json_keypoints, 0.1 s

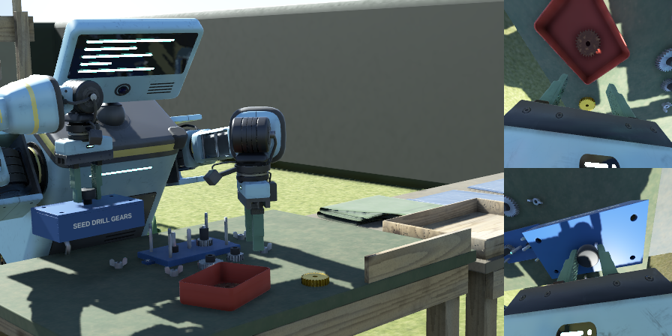R 303 -165 180, -1 1 -100, 0 -100 -1, 35. L 628 15 106, 1 0 -100, -85 53 0, 72. Base. Camera 1812 -1029 490, -74 65 -15, 66 75 -2
{"right": {"points": [304.5, -167.1, 300.2, 303.2, -137.8, 180.6, 303.0, -192.9, 179.9]}, "left": {"points": [627.7, 14.9, 225.6, 589.3, 39.8, 105.5, 667.6, -8.9, 105.7]}, "base": [0.0, 0.0, 0.000]}

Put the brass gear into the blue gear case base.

{"right": {"points": [304.2, -166.9, 302.6, 302.9, -142.6, 182.9, 302.8, -187.8, 182.3]}, "left": {"points": [644.2, 64.3, 226.6, 601.8, 81.2, 106.4, 687.3, 46.8, 106.8]}, "base": [0.1, -0.2, 0.000]}
